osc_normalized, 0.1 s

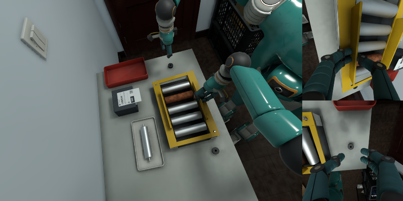R 347 -431 937, -3 -6 -100, -32 -94 7, 38, tips 0 -28 146, 12 27 147, -12 27 147. L 359 -148 889, 36 -12 -92, 87 -30 38, 1, tips 0 10 145, 12 -8 146, -12 -7 146. Base. Camera 634 30 1547, -12 -41 -90, -84 52 -13

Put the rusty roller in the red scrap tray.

[0.000, 0.000, 0.000, 0.000, 0.000, 0.000, 0.39, 0.000, 0.000, 0.000, 0.000, 0.000, 0.000, 0.000, 0.000, 0.000, -0.001, 0.001, 0.086, 0.001, -0.004, 0.000, 1.00, 0.000, 0.000, 0.000, 0.000, 0.000, 0.000, 0.000, 0.000, 0.000, 0.000, 0.000, 0.000]
